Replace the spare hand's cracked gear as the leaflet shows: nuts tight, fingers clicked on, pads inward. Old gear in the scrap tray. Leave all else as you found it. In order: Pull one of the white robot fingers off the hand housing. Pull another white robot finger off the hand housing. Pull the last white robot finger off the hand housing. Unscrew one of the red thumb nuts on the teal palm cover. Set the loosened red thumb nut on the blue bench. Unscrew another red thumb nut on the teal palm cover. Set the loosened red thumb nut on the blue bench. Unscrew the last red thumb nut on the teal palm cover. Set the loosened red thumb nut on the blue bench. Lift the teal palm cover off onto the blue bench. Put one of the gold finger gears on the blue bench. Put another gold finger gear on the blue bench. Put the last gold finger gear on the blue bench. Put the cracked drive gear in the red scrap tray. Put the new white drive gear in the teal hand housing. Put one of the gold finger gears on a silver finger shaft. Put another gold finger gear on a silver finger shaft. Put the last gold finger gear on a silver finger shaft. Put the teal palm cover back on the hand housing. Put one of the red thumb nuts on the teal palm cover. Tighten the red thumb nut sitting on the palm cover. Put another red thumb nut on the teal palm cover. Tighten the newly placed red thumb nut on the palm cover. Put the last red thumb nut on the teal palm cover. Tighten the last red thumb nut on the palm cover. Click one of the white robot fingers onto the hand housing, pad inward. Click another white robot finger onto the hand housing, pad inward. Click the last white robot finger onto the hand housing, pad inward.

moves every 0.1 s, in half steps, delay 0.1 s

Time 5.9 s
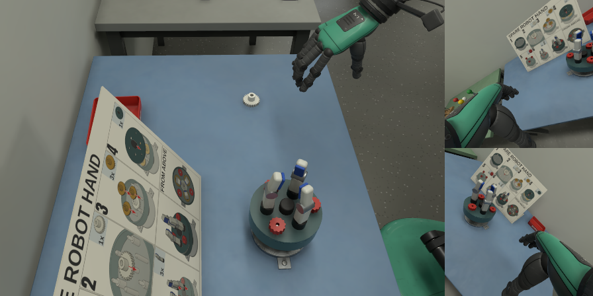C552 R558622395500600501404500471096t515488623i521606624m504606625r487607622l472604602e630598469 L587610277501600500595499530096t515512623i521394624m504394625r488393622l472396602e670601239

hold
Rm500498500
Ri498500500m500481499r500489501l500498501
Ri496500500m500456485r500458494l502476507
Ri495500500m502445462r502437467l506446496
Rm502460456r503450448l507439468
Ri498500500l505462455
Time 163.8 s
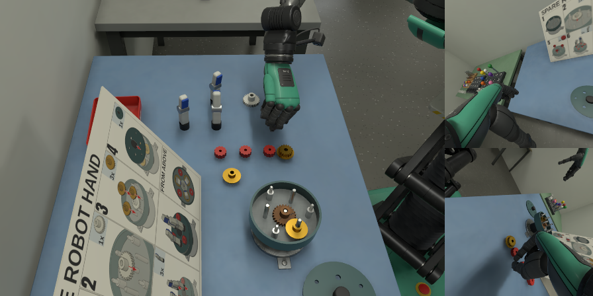C552 R534656395471595491536502407000t515537624i517555626m507543574r490540566l479539560e581599491 L589610271501600500575499567096t515512623i521394624m504394625r488393622l472396602e681601270

R516504489488488523500t500486500i499515500
R516504489488488523500
R514504488487488525500
R514504488487490525500
R514504488486490524500e530512508
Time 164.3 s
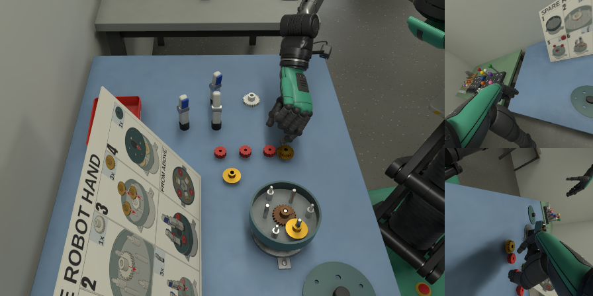C552 R537657392454586479545502411025t515519625i515575626m507543574r490540566l479539560e588600494 L589610271501600500575499567096t515512623i521394624m504394625r488393622l472396602e681601270

R516504489486488524500e529514506
R513504489486488524500e528512507
R514504488485490521500
R513506489485490521500
R513506489485488521500
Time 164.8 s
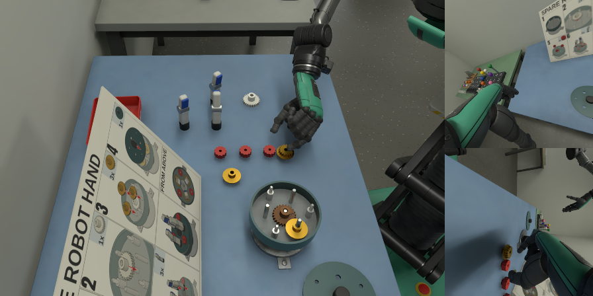C552 R541657387439569461555501416026t515519625i515575625m507543574r490540566l479539560e596603496 L589610271501600500575499566096t515512623i521394624m504394625r488393622l472396602e681600270

R512506488485488521500
R507504492490492513500
R502500497497498505500
hold
hold
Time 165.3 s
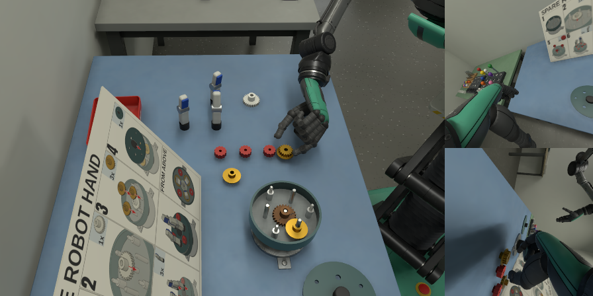C552 R543658384433555450561501421026t515519625i515575625m507543574r490540566l479539560e601608496 L589610271501600500575499567096t515512623i521394624m504394625r488393622l472396602e681600270

R502508501
R503516499e491496499
R503518499e487492499
R500516500e487492499
R500516500e488496497
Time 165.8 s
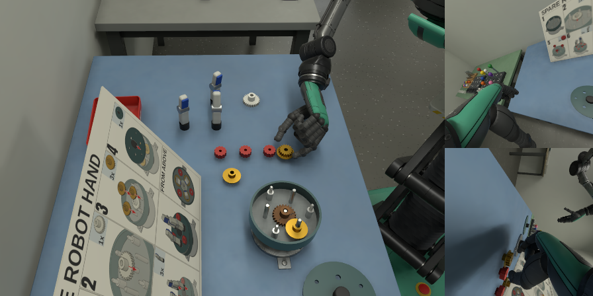C552 R543661384433555450561501421026t515519625i515575625m507543574r490540566l479539560e599607496 L589610271501600500575499567096t515512623i521394624m504394625r488393622l472396602e681600270

R500514500e489496498
R500510500e491496499
Re497498501
hold
R502498501t500504500i500497500
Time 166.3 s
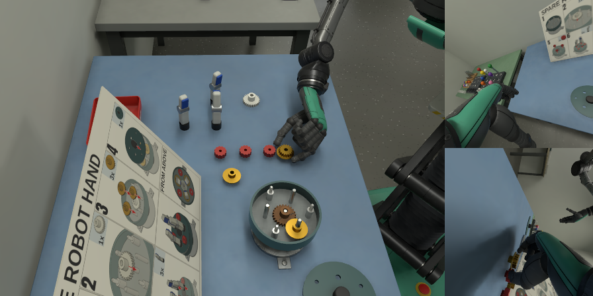C552 R543664384434555450561501421026t515519625i515575625m507543574r490540566l479539560e597606496 L589610271501600500575499567096t515512623i521394624m504394625r488393622l472396602e681601270

Rt500507500i500495500
Ri500495500
Rt500505500i500495500
Rt500505500i500495500
Rt500499500i500494500
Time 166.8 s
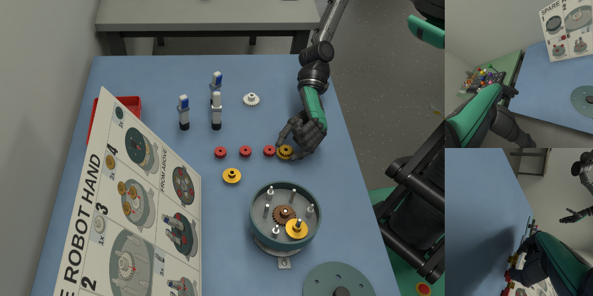C552 R543664384434555450561501421017t515525625i515570626m507543574r490540566l479539560e597606496 L589610271501600500575499567096t515512623i521394624m504394625r488393622l472396602e681601270

Ri500494500
Ri500494500
Ri500493500
Rt501505499i501496499
Rt501510498i501492497m500500498r500500498l500500498
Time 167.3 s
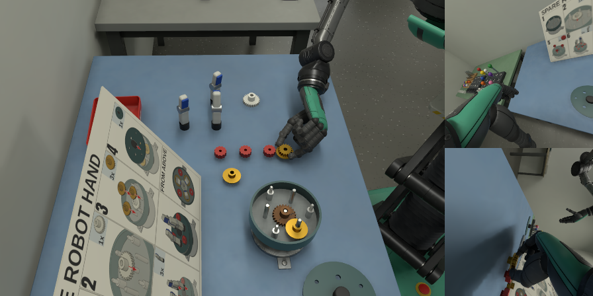C552 R543664384434555450561501421015t515523625i515564626m507543574r490540566l479539560e597606496 L589610271501600500575499567096t515512623i521394624m504394625r488393622l472396602e681601270

Rt501512498i501491497m500500497r500500497l501500497
Rt501507499i501494498m500500497
R500500500m500500497r500500497l501501497
Rm500500497r500500497
Rm500500497l500500498
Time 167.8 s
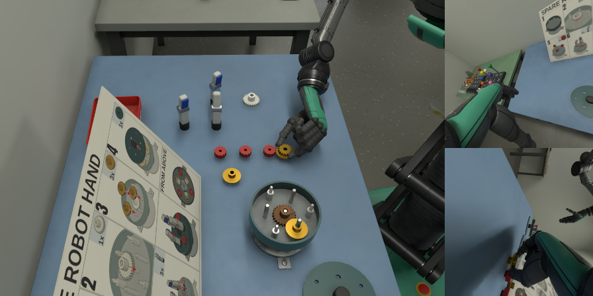C552 R543664384434555450561501421013t515525625i515563625m507544571r490540563l479539557e597606496 L589610271501600500575499567096t515512623i521394624m504394625r488393622l472396602e681601270

Rm500500497r500501498l500500498
hold
R500496500
R500492500m500500499r499501499l500501499
R500484500502502497500e487476502
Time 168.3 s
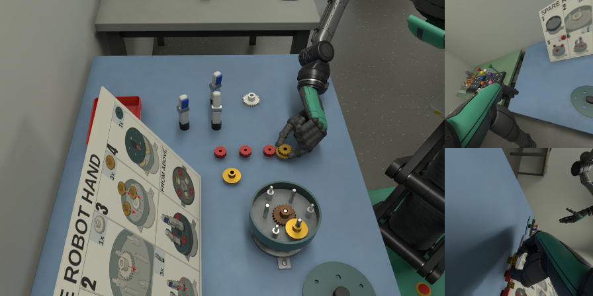C552 R543664384434555450561501421013t515525625i515563625m507544567r491541560l479540554e597606496 L589610271501600500575499567096t515512623i521394624m504394625r488393622l472396602e681601270

R501480498505504491500e469452501 Le504496500
R503482495512506484500e441424490
R505486487517508475500t500508498
R508486479519510467500t500509498i501493498m500501499r500501499
R506486482524514463500t500510498i501491498m500501498r500501498l500501499
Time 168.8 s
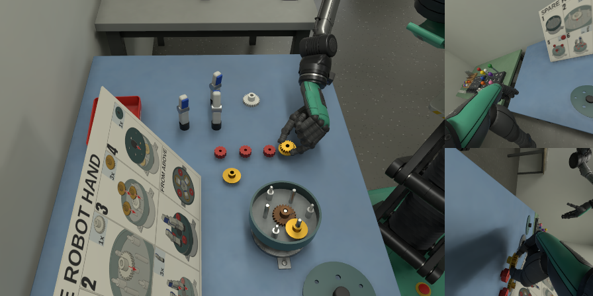C552 R544660383439567458557501418013t515525625i515563625m507544566r490541559l478541553e587592494 L589610271501600500575499567096t515512623i521394624m504394625r488393622l472396602e681600270

R504488486525516461500t500511498i501489497m500501498l500501498
R502488485523516460500t501512497i502488496m500500498r500501498
R503490483522516459500t501513497i502487496
R503492483520516458500m500500499
R503494483518518457500
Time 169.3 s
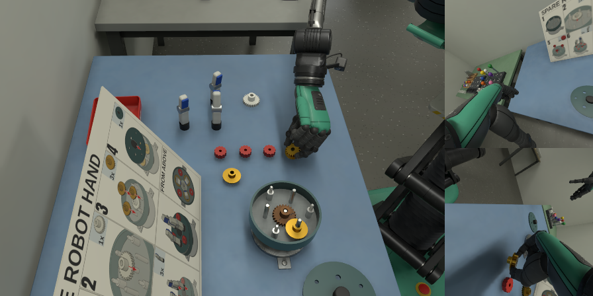C552 R545658380459589480547502412013t515526624i515563625m507545564r490543557l478542551e572592487 L589610271501600500575499567096t515512623i521394624m504394625r488393622l472396602e681600270

R503494483517522459500
R502496485514524460500
R499498486512524460500
R499500486510526459500
R501502487509528461500
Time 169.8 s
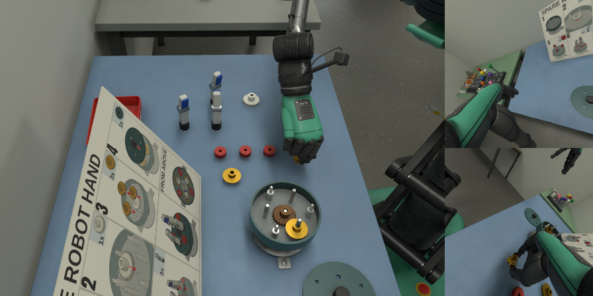C552 R547658376499600501527502404013t515526624i515563625m507545563r490543556l478542551e561593478 L589610271501600500575499567096t515512623i521394624m504394625r488393622l472396602e681600270

R500504488505530464500
R500504488502532464500
R499504490500534465500
R499506490500534465500
R501508491497534466500
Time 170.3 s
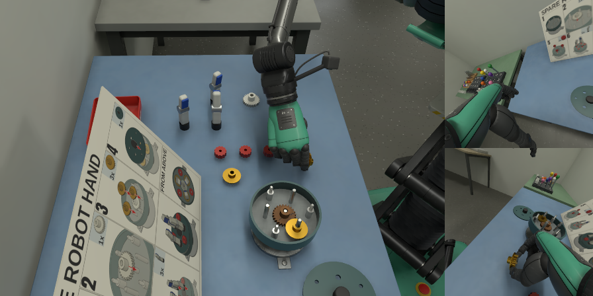C552 R549658373534594501499501400013t515526624i515563625m507545563r490543556l478542551e558594474 L589610271501600500575499567096t515512623i521394624m504394625r488393622l472396602e681600270

R500508493494536466500
R500508493492536467500
R501508494489536468500
R501508494487534471500
R501508494487532474500
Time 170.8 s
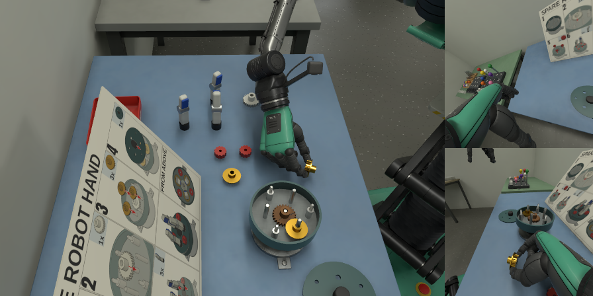C552 R550660370557580483470501405013t515526624i515563625m507545563r490543556l478542551e559594476 L589610271501600500575499567096t515512623i521394624m504394625r488393622l472396602e681600270

R502506497491524481500
hold
R500500500499502497500
hold
hold
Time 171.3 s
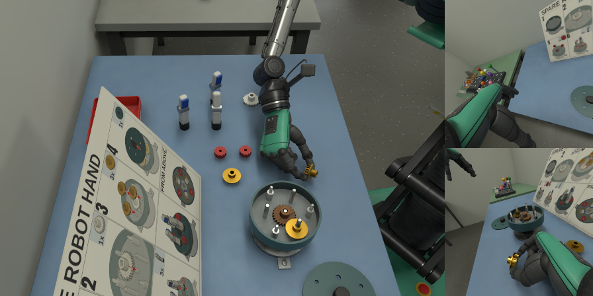C552 R551661368565567464451501413013t515526624i515563625m507545563r490543556l478542551e561594478 L589610271501600500575499567096t515512623i521394624m504394625r488393622l472396602e681600270

hold
R503498499
hold
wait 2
R502504501
R503510499
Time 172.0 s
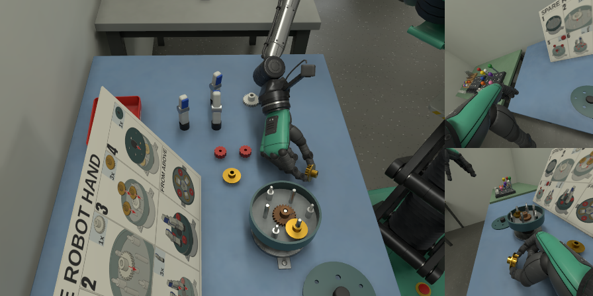C552 R551661368565567464451501413013t515526624i515563625m507545563r490543556l478542551e561595477 L589610271501600500575499567096t515512623i521394624m504394625r488393622l472396602e681600270

R501514498
R500514500t501510498i502491498
R496508502t500503499i500497499
R495502504t500499500i500501500
Rt500498500
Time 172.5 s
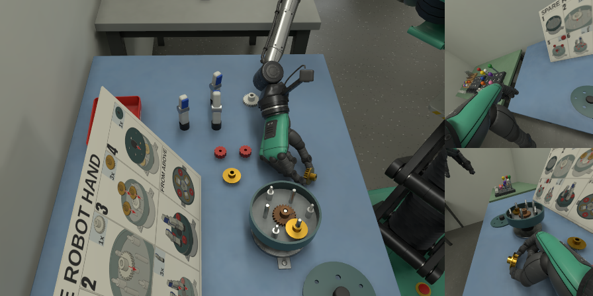C552 R551664368565567464451501413014t515525624i515564626m507545563r490543556l478542551e560595476 L589610271501600500575499567096t515512623i521394624m504394625r488393622l472396602e681600270

Rt500498500i500502500
Rt500498500i500502500
Rt501495500i500507500m500500502r500499501l500499501
Rt501491500i500511500m500499505r500498504l500500503
Rt500494500m499498507r500499503l501498505
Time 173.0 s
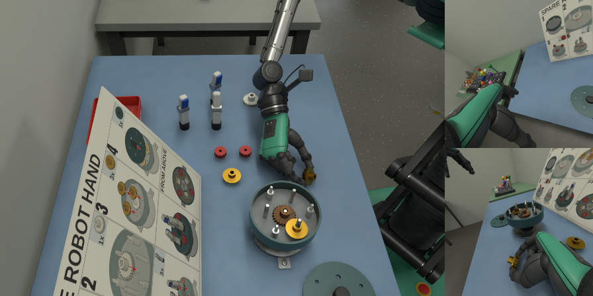C552 R551664368565567464451501413021t515521624i515570626m507545564r490542557l478541552e560595477 L589610271501600500575499567096t515512623i521394624m504394625r488393622l472396602e681600270

Rt500497500m499499507r500499506l500499503
Rm500500505r500499505l501498504
Rm500501503r500499505
R500498500m500500502r500500502l501499503
R500486500r500500502
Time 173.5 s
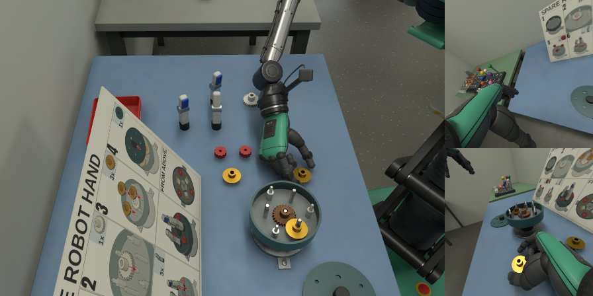C552 R551664368565567464451501413029t515516624i515577626m506544573r490540565l479539558e560595477 L589610271501600500575499567096t515512623i521394624m504394625r488393622l472396602e681600270

R500472500m500500501
R500466500
R500460500t500503500i500497500
R499438497t500509500i500491500
R499414490502504504500t500502500i500498500
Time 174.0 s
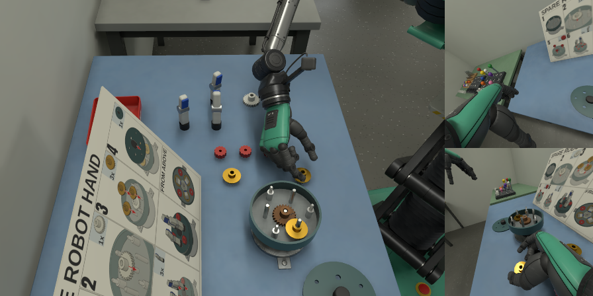C552 R551656368565567464451501413027t515517625i515575626m506544574r490540566l479539559e562594479 L589610271501600500575499567096t515512623i521394624m504394625r488393622l472396602e681600270

R496400467511510516500t500507499i500494499m500500499r500500499
R493402445520518528500t500503500i500495500m499500500r499500500
R489434428526524534500t500504500m500500501r500500501
R486468422529526538500t500503500m500500501r500500501
R483484418531528537500t500504499i500496499m501500500r501500500e424498401
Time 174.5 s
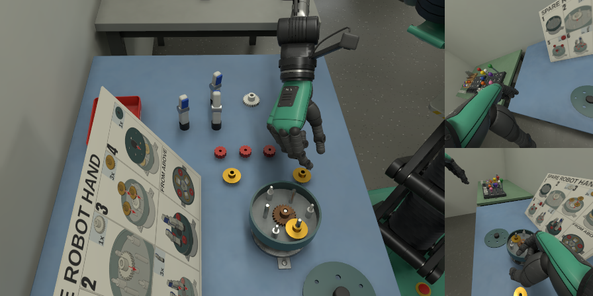C552 R547635356542585469438502422016t515525624i515567626m506543574r490540566l479539559e560592476 L589610271501600500575499567096t515512623i521394624m504394625r488393622l472396602e681600270

R480494407537532540500t500501500i500499500e416486360
R479504397544534544500t500501500e420478318
R483516406541530536500m499500500r499500500e446482317
R489522428533524527500e475486350
R493518461520514517500
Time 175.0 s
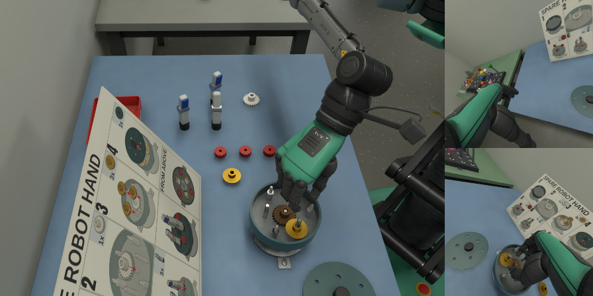C552 R540635334506599492419500441013t515527624i515566626m507543574r490540566l479539559e540589439 L589610271501600500575499567096t515512623i521394624m504394625r488393622l472396602e681600270

R497510489509506508500
hold
hold
hold
R501502498
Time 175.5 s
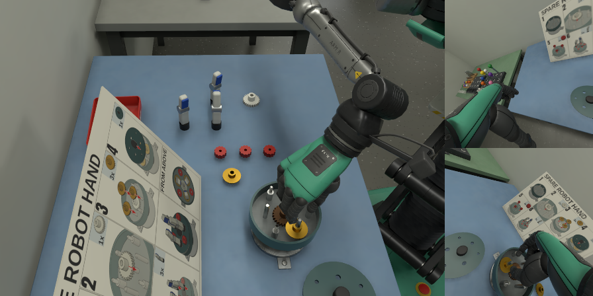C552 R539637330499600500415499447013t515527624i515566626m506543574r490540566l479539559e539588427 L589610271501600500575499567096t515512623i521394624m504394625r488393622l472396602e681600270

R500504500
R502512501500502500500
R501520503
R500528500500502500500
R500532500
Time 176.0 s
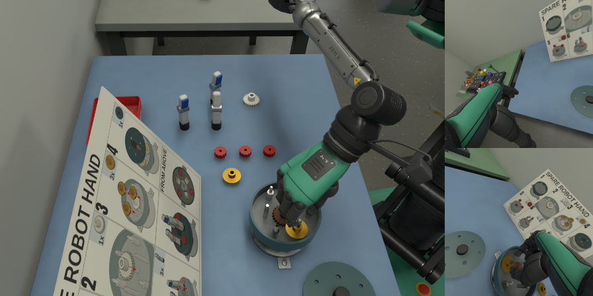C552 R539640330499600500415499447013t515527624i515566626m506543574r490540566l479539559e539589427 L589610271501600500575499567096t515512623i521394624m504394625r488393622l472396602e681600270

R500534500
R500530500t500503500i500495499
R500516500t500504500i500494499
R502506501500498500500t500504500i500495500
Rt500504500i500496500
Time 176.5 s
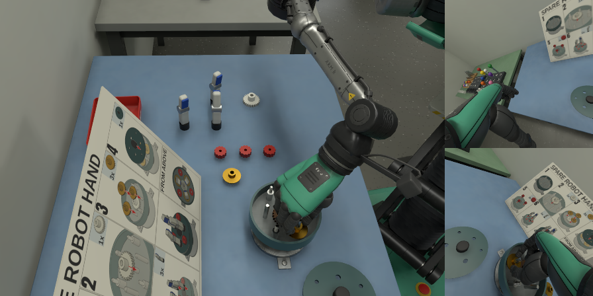C552 R539647329499600500415499448007t515530624i516562625m506543574r490540566l479539559e539592426 L589610271501600500575499567096t515512623i521394624m504394625r488393622l472396602e681600270

Ri500496500
Rt500503500i500501500
R500500500500498500500t499500500i500498500
Rt500506498i501492497m500500499r500500499
Rt501512496i502485495m500500497r500500497l500500498
Rt502516494i503482493l501500497
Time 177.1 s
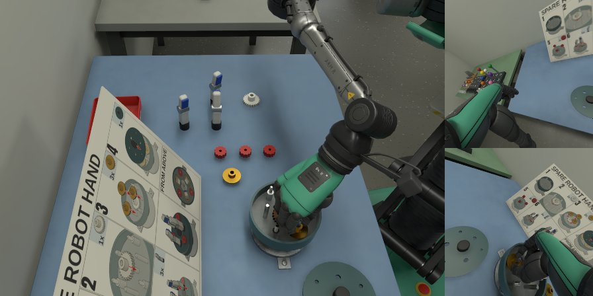C552 R539647329498600500416499446004t515532624i515560626m506543574r490540566l479539559e539592427 L589610271501600500575499567096t515512623i521394624m504394625r488393622l472396602e681600270

Ri503484494m500500497r500500497
R502492501t501513496i502486495m500500497r500500497l501501497
R502472501t501512497i502487496m500500497r500500497
R500454500t501511497i502488496m500500497r500500497l500500498e501476498
R502446501t502510497i502489496m500500497r500501497l500500498
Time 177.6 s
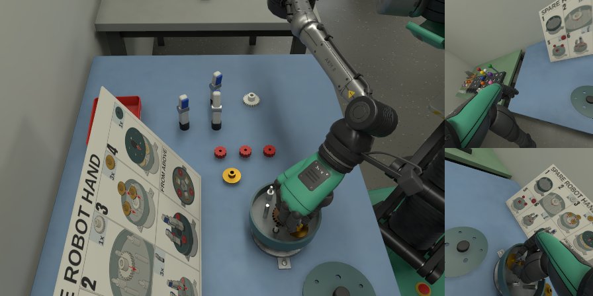C552 R539645329498600500416499446002t515534624i516558625m506544569r490540561l479540555e539592427 L589610271501600500575499567096t515512623i521394624m504394625r488393622l472396602e681600270

R498444511i502490496m500500497l500501498
R489452538t501509497m500500497r500501497l500501498
R479464567i501491497m500500497r500501498
R469472591m500500497l500501499
R466480605500498500500m500501498r500501499
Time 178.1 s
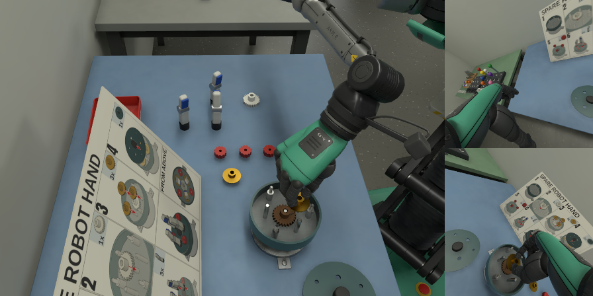C552 R537632337498600500416499446003t515533624i516558625m506544565r490541557l478540552e540587435 L589610271501600501575499567096t515512623i521394624m504394625r488393622l472396602e681600270

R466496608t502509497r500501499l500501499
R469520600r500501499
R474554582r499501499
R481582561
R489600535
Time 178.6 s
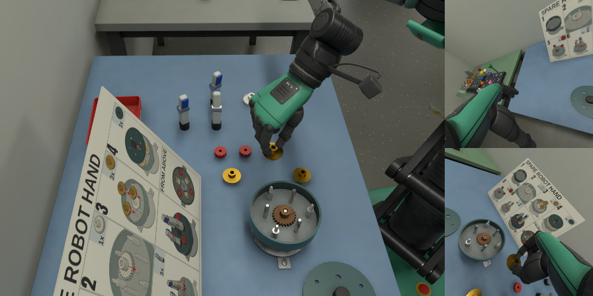C552 R528636364499600500416499445003t516533624i516559625m506545563r490542556l478542551e550591464 L589610271501600500575499567096t515512623i521394624m504394625r488393622l472396602e681600270

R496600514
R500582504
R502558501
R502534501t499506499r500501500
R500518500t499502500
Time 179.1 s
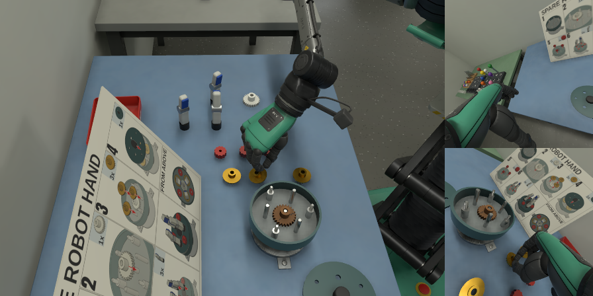C552 R527659368499600501416500445000t517540622i517552623m506545563r489543556l478542551e552595467 L589610271501600500575499567096t515512623i521394624m504394625r488393622l472396602e681600270

R498512499t498495502i499504502m500499511r501498510l501497509
R500514500t499490502i498513503m500499508r500498507l501498507
Rt499489501i497518503
Ri497522503m500500502r500500502l500500502
Ri498519502m500500502r500500502
